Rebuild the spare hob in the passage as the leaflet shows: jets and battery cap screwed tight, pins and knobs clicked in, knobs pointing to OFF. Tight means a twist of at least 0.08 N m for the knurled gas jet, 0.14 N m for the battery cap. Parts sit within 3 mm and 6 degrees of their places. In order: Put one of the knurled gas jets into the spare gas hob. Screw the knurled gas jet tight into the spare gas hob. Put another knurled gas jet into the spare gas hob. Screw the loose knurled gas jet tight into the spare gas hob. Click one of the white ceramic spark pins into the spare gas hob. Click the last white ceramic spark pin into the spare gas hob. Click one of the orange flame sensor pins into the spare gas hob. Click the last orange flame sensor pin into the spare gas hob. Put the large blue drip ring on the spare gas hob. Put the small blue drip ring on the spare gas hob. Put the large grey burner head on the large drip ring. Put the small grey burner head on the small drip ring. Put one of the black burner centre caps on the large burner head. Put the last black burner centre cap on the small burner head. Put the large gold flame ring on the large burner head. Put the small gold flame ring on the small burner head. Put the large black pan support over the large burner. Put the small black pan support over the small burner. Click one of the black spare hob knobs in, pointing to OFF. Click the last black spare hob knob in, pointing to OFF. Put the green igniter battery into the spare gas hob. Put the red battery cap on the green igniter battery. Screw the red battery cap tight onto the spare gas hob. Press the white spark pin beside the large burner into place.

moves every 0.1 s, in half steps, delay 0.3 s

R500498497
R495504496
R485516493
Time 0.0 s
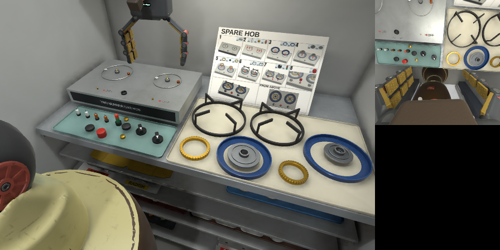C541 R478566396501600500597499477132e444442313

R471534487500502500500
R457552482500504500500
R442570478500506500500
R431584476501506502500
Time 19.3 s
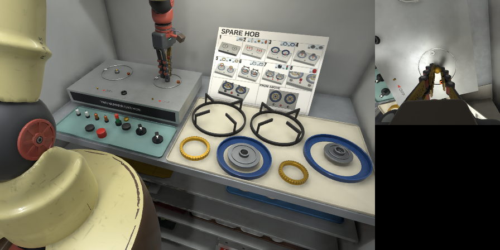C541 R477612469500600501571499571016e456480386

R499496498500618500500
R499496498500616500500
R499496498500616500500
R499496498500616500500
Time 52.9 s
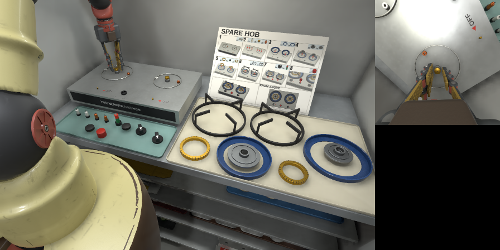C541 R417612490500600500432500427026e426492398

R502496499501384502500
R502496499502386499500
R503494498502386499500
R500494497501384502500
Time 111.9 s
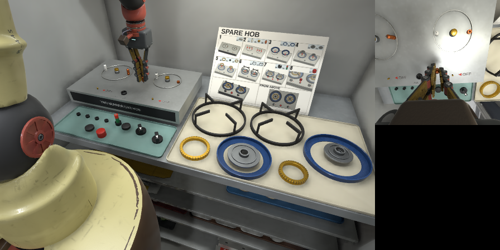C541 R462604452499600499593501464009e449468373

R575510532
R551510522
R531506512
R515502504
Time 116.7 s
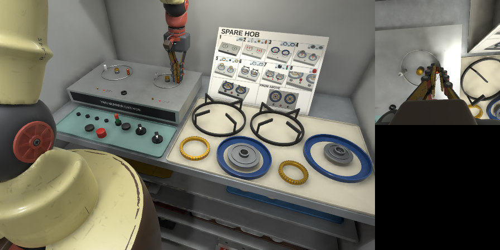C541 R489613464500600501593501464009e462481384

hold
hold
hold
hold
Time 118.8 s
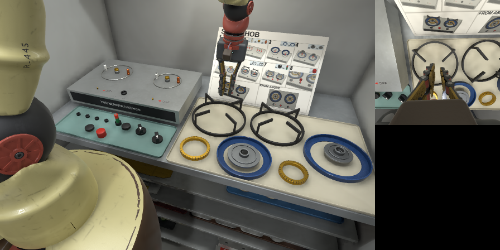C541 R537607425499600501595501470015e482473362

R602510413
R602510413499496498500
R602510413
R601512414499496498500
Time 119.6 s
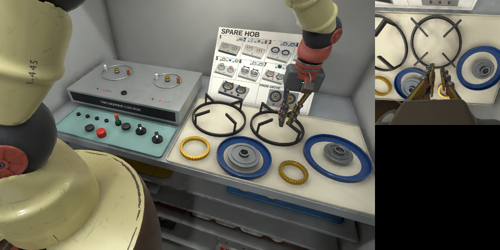C541 R584614386498600501597502475015e510484345

R520542483
R505530496
R497514500
hold
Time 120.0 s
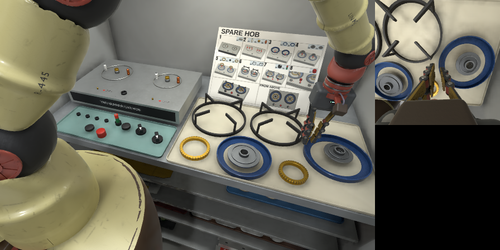C541 R595623376498600501597502476015e518492341

hold
hold
hold
hold
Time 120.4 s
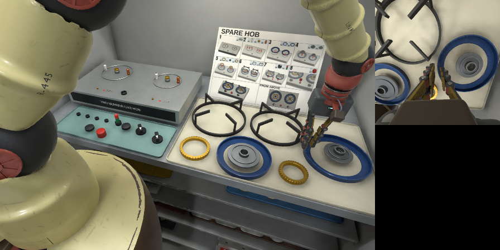C541 R595625376499600501597501476015e518493342

hold
R496494501
hold
hold
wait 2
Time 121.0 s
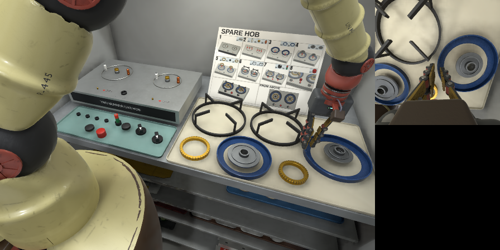C541 R595625376500600501597501476015e518493342

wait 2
R498508497
R499520496499500498500
R498530494
R498530497500498500485
R498522497
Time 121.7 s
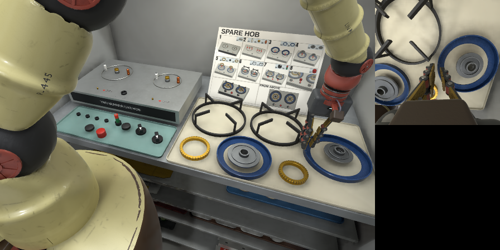C541 R595627376500600500597500476015e519494342

R499510498
R499502498
hold
hold
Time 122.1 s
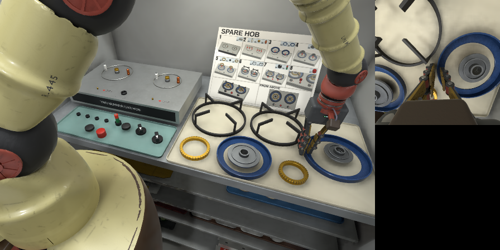C541 R596632376499600500597501476015e520497342

hold
hold
hold
R496484498
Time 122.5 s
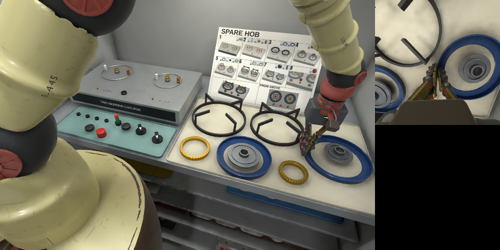C541 R596633376500600500597500477002e521498343

R496474498
R499470498
R499474498
R499482498499500498500
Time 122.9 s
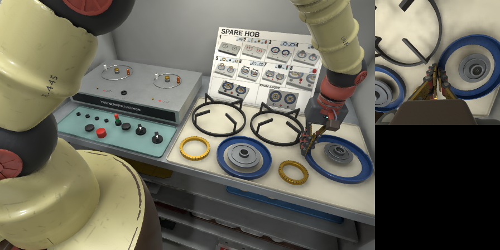C541 R595631376499600500597501477002e520496342

hold
hold
R497480500
R497462500
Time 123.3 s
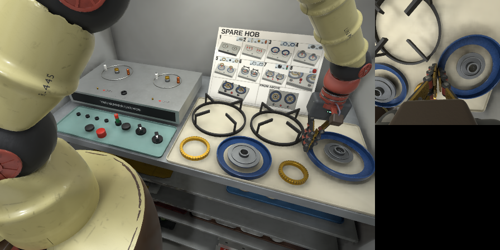C541 R596628376500600500597500476002e519495342

R494436502
R484422505
R451424524499496498500
R411444545500494500500
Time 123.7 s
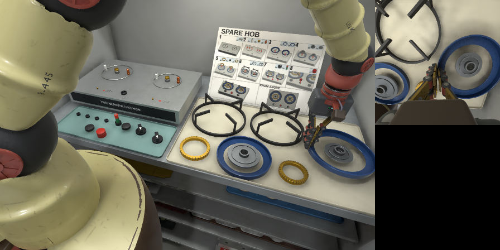C541 R595624376500600500597500476002e518492342

R388464560500492500500
R378476564500492500500
R377484565500490500500
R377486565500490500500
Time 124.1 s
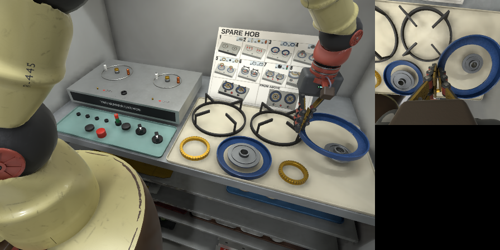C541 R580610384501600500598499480002e505478343

R378484564501492502500
R377484563501492502500
R376484564501490502500
R376484564500490500500
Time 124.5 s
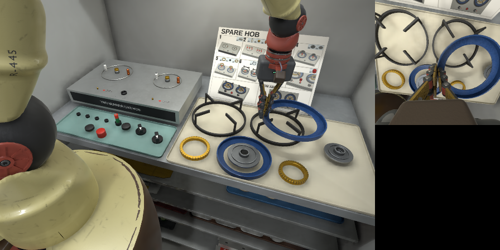C541 R554607398502600500599498486002e490470349

R377484565500490500500
R377484565501492502500
R377484565501492502500
R377484565500490500500
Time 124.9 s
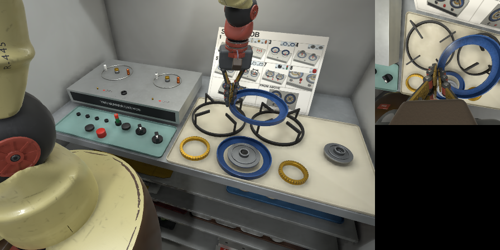C541 R528605412502600500600498493002e476465353

R377486565500490500500
R375486567503490500500
R375484567503490500500
R377484565501492502500
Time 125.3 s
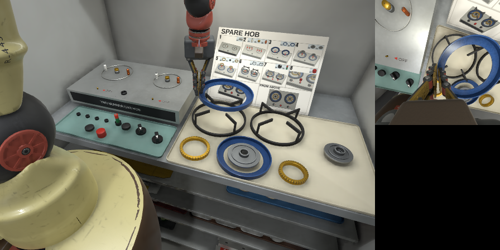C541 R506603424502600500600498499002e467463357

R377490565501492502500
R378494567501490502500
R377496565501490502500
R377498565501490502500
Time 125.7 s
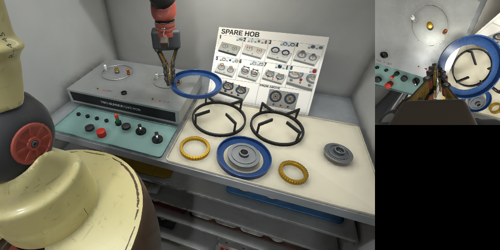C541 R480600438503600500600497505002e455462362

R377498565503490500500
R380498566502492499500
R380496566501492502500
R380498566501490502500
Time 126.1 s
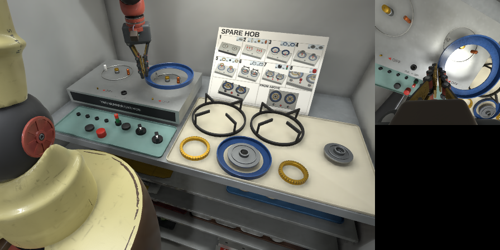C541 R450600454503600500599497513002e441466371

R378498567503490500500
R378498564503490500500
R381496565501492502500
R388498560501492502500
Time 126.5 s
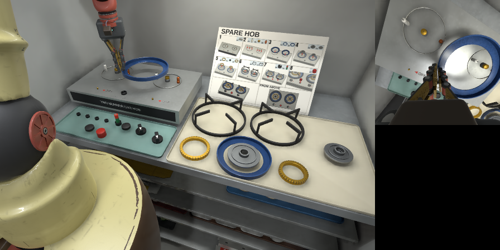C541 R428600466503600500598497519002e432470378

R405506553503492500500
R425512540503494500500
R450512527501496502500
R470508517
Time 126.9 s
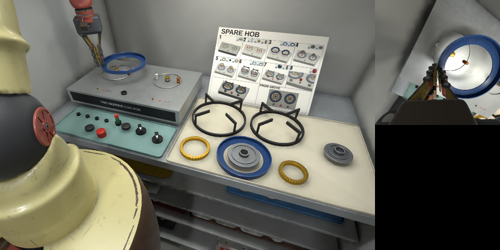C541 R401601481504600500597496526002e418482389

R488502507
hold
R500496497502500499500
hold
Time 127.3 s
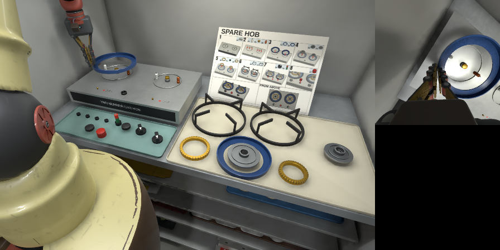C541 R393604485503600501596497527002e414487392

hold
hold
hold
hold
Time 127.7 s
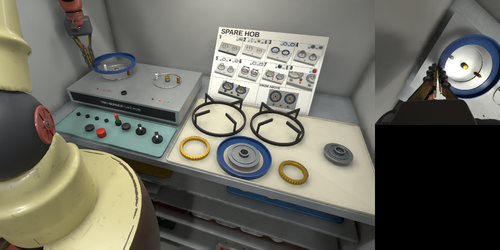C541 R393604485503600501596497527002e413487392

R504494495
R506494495
R506494495
hold
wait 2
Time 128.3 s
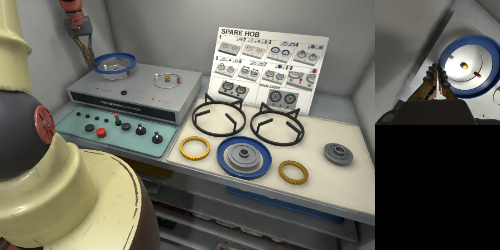C541 R393604485503600501596497527002e414487392

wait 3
R502506499
R502518499
R502530499
R502530499502500499500
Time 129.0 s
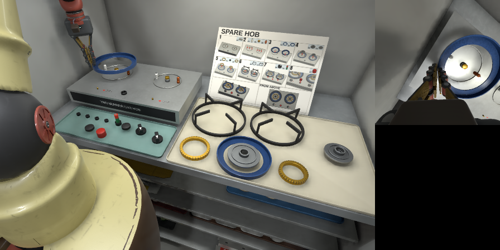C541 R393604485503600501596497527002e414487392

R502526499
R500520497
R500512497
R502506496
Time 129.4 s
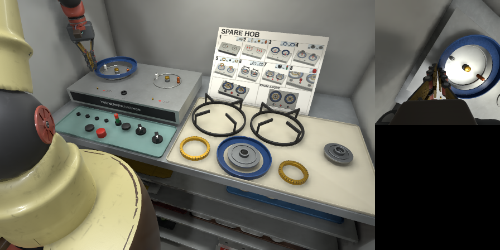C541 R394610485503600501596497527002e413490394

R502504496
R502504496
hold
hold
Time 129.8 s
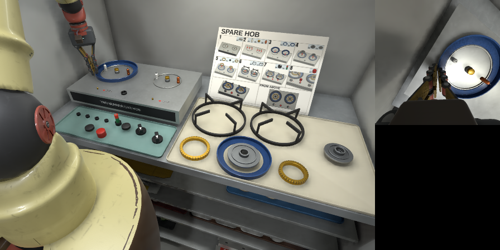C541 R393614485503600501596496527002e413492395

R502498499500500500510
R502496499500500500509
hold
hold
R502496496
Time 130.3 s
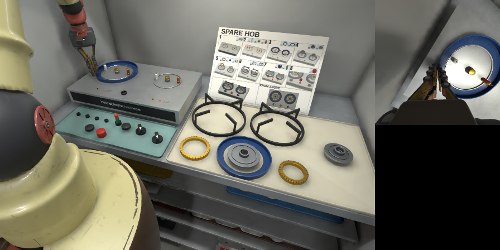C541 R393615485503600502596497527002e413493395

hold
hold
hold
R500480497
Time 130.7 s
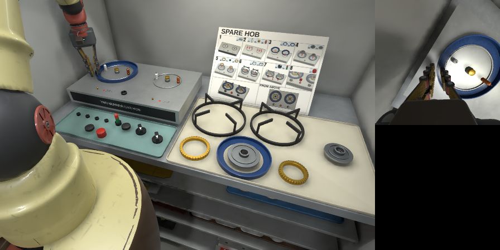C541 R393615485503600501596496527015e413493395

R502462496
R512440489
R528434474
R558454447
R587484422498502501500
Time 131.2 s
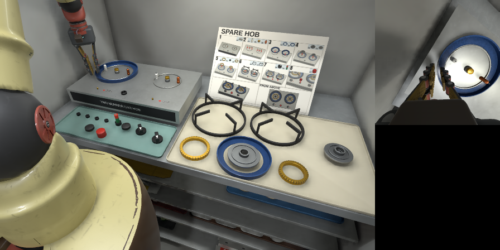C541 R393612485503600502596496527015e413491394

R603502407498504501500
R605504406498504501500
R604506404497504500500
R602506406499504498500
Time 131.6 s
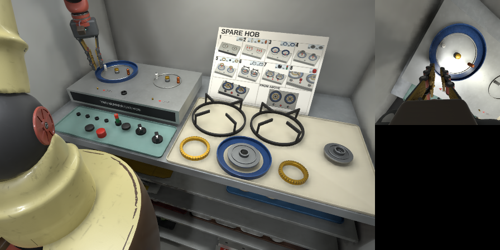C541 R407604473503600502596497527015e422476383

R603506407499504498500
R604506404
R604506404498504501500
R605506406
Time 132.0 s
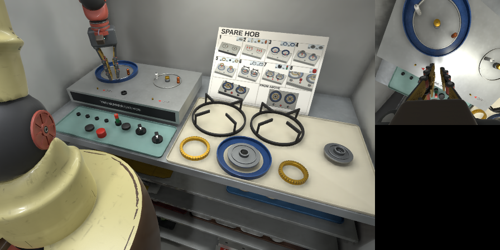C541 R429606453502600502597497524015e433467371

R606506408499504498500
R605508406
R603506407497504500500
R605506406
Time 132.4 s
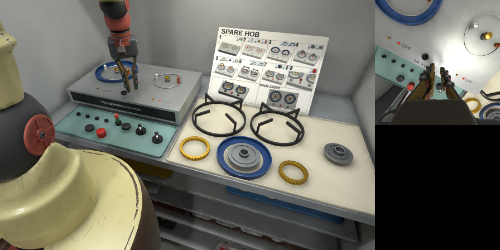C541 R448608436501600502598499522015e441462363

R605506406499504498500
R605508406499504498500
R605514406
R603520407499502498500
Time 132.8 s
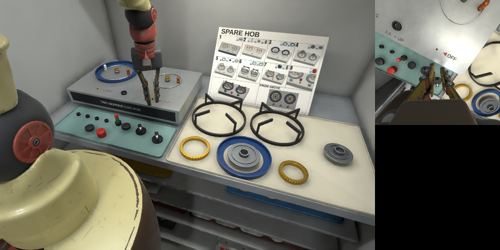C541 R470610417500600501598499520015e450459353

R603526410499504498500
R601530411
R597534412496504498500
R593532417
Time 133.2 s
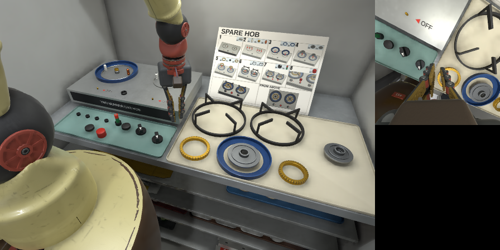C541 R492613397500600502598500518015e460458345

R580526429498502497500
R563520444
R540514460499502498500
R527508476
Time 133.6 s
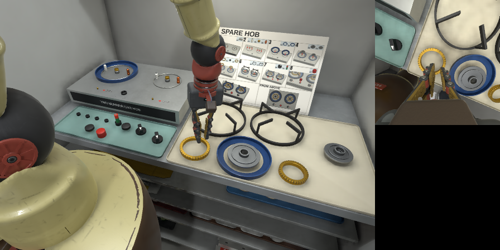C541 R515621377499600501599501515015e476463340

hold
R503498498
hold
R499496498
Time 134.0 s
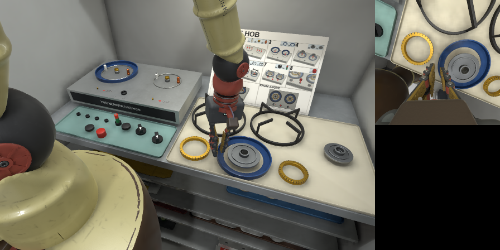C541 R523624369499600501599501514015e481465338

hold
hold
hold
hold
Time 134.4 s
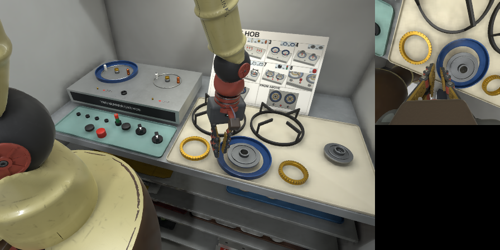C541 R523624369500600500599500514015e480465338

R496498501
R494498502
R494498499
hold
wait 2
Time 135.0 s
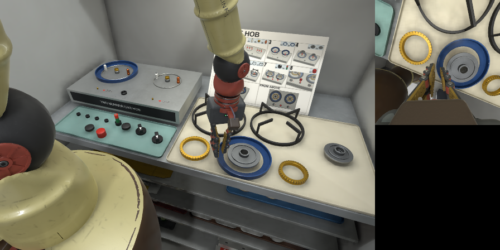C541 R523624370500600500599500514015e480465338

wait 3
R497508500
R498522497
R498532497
R499534498500500497485
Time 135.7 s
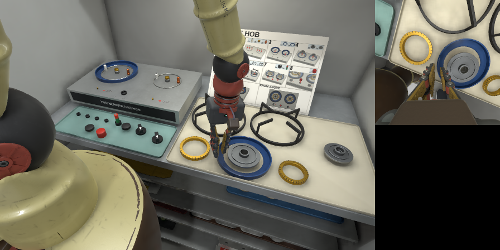C541 R523624370500600500599500514015e480465338

R497526500
R497514500
hold
R498498497
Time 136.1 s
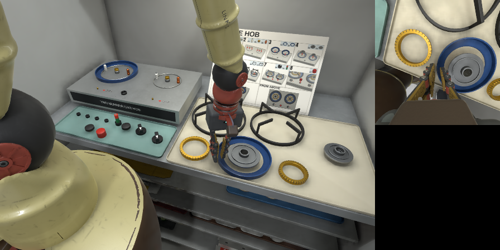C541 R523631370500600500599500514015e484469341

hold
hold
hold
hold
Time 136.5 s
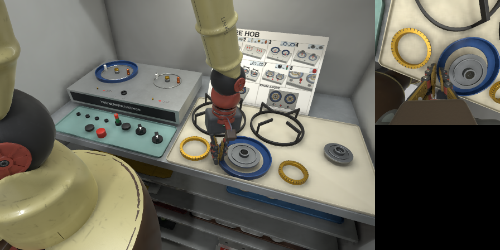C541 R522633370501600500599499514005e485470342

R497486500
R497476500
R499472498500500500500
R499474498
